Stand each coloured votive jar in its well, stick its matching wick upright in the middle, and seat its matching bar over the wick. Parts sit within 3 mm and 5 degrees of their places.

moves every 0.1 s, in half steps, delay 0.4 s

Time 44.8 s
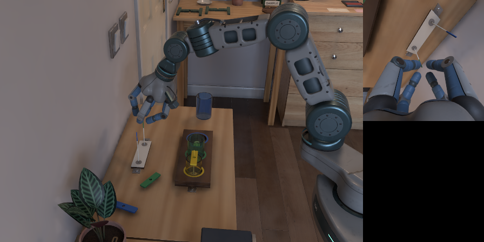C531 R469652508458590512413456524023t500479657i522500657m500521657r479500657e563573482

R500506500t500500501i499500500m500499500r501500500
R500506500t500494502i507500503m500507503r494500503
R500506500t500501499i498500499m500498499r503500499
R501506502t500498501i504500502m500505502r495500502
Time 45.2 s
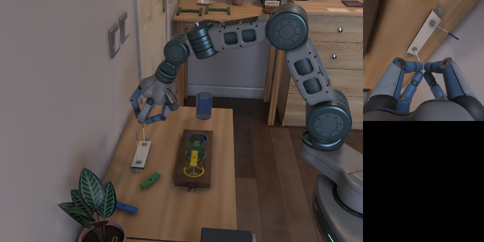C531 R469653508458590512414456524009t500485655i514500654m500513654r487500654e563573482

Ri503500502r496500502
Rm500504502
hold
hold
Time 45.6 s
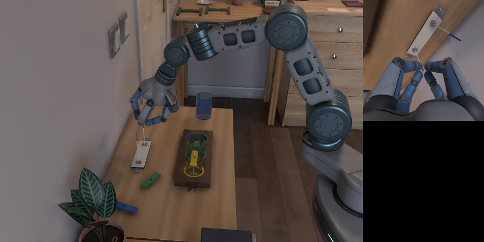C531 R469655508458590512413456524015t500482656i516500655m500516655r485500656e563573482

Ri493500500r507500500
hold
Ri493500500r508500499
Ri493500498r507500498
Ri495500499r505500499
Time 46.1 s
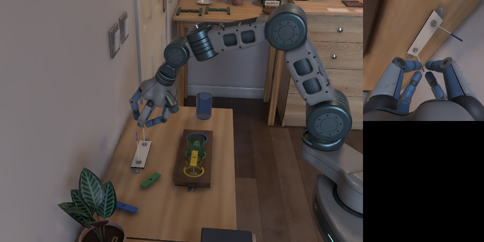C531 R469655508458590512414456524019t500481657i519500657m500519657r481500657e563574482

hold
Ri495500499r504500499
Ri493500498r506500498
Ri491500496r507500497
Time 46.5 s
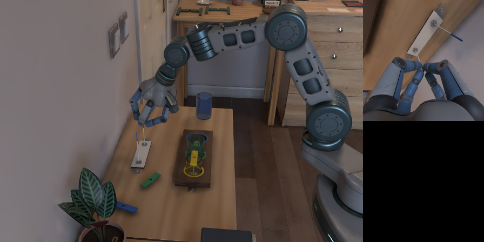C531 R469655508458590512414456524019t500481657i511500657m500519657r490500657e563574482

Ri490500495r509500496
Ri489500493r510500494
hold
R500498500
R503486497
R510470494
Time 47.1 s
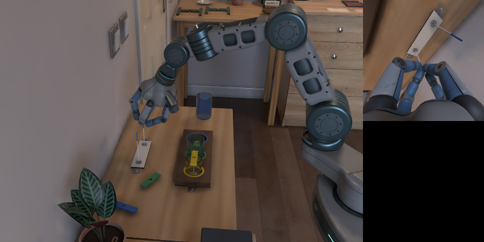C531 R469655508458590512414456524019t500481657i508500657m500519657r491500657e563574482

R530454488500498500500
R550444480
R572440471500496500500e584472489
R590440461
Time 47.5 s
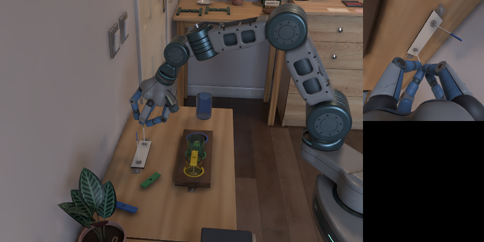C531 R469654508458590512414456524019t500481657i508500656m500519657r492500657e563573482

R602442458499496498500
R603448456499496498500
R599462457499494498500
R593478462
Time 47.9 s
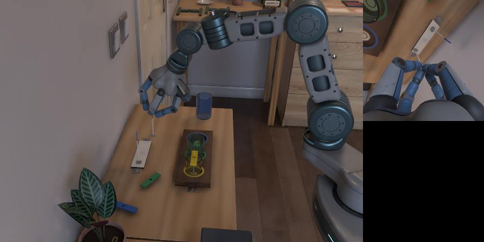C531 R479643504457590511413456523019t500481657i508500656m500519657r492500657e576568480

R565504474
R533526486499498498500
R511524495
hold
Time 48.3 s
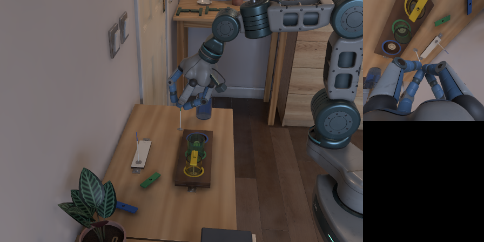C531 R501632495456589510413455520019t500481657i508500656m500519657r492500657e600564476

hold
hold
R497520499499500498500
R497542499
